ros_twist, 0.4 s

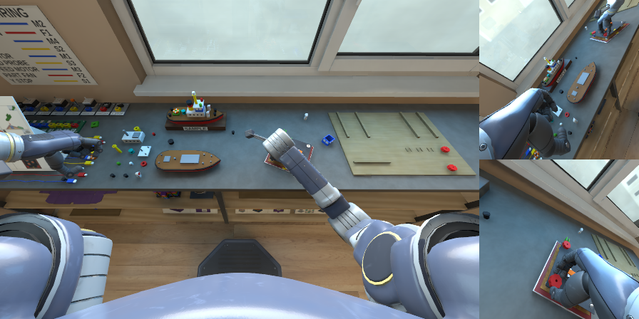R 500 -145 53, 0 1 -100, 89 -46 0, 23, tips 15 27 124, 24 65 125, 6 65 125, -10 42 56, -22 41 51. L 344 421 232, 0 -1 -100, -88 48 0, 21, tips 17 -22 107, 17 -72 108, 6 -43 74, -10 -40 66, -21 -39 60. Base. Head 0 57. Camera 101 1 632, 54 0 -84, 0 -100 0

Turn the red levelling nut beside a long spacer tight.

right_twist: {linear: {x: -0.002, y: -0.001, z: 0.011}, angular: {x: 0.00, y: 0.01, z: -0.69}}
right_gripper: {position: 0.026}
right_thumb: {thumb_x: -0.006, thumb_y: -0.030, thumb_z: 0.006}
right_index: {index_x: 0.002, index_y: 0.017, index_z: 0.003}
right_middle: {middle_x: 0.001, middle_y: 0.015, middle_z: 0.006}
right_ring: {ring_x: 0.003, ring_y: -0.003, ring_z: 0.001}
right_little: {little_x: -0.001, little_y: -0.003, little_z: 0.003}
left_twist: {linear: {x: 0.001, y: 0.001, z: -0.001}, angular: {x: 0.00, y: 0.00, z: 0.00}}
left_gripper: {position: 0.021}
left_thumb: {thumb_x: 0.000, thumb_y: 0.000, thumb_z: 0.000}
left_index: {index_x: 0.000, index_y: 0.000, index_z: 0.000}
left_middle: {middle_x: 0.000, middle_y: 0.000, middle_z: 0.000}
left_ring: {ring_x: 0.000, ring_y: 0.000, ring_z: 0.000}
left_little: {little_x: 0.000, little_y: 0.000, little_z: 0.000}
cmd_vel: {linear: {x: 0.000, y: 0.000}, angular: {z: 0.000}}
head: {pan: 0.00, tilt: 0.00}
